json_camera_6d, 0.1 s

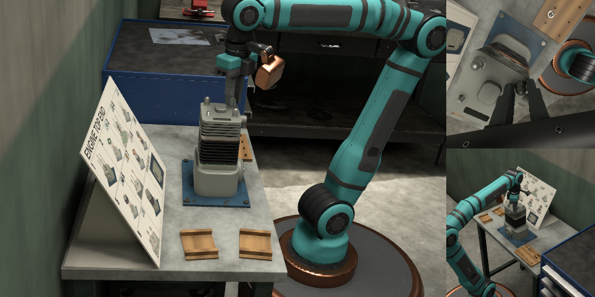R 25 -126 1350, -9 89 46, 65 -30 70, 19. Camera 728, 9 -89 -45
{"arm": {"position": [0.025, -0.126, 1.350], "rotation": [-0.757, -0.356, 0.549, 0.648, -0.297, 0.701], "gripper": 0.019}}

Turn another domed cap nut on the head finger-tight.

{"arm": {"position": [0.025, -0.126, 1.350], "rotation": [-0.962, -0.194, 0.193, 0.259, -0.421, 0.869], "gripper": 0.019}}
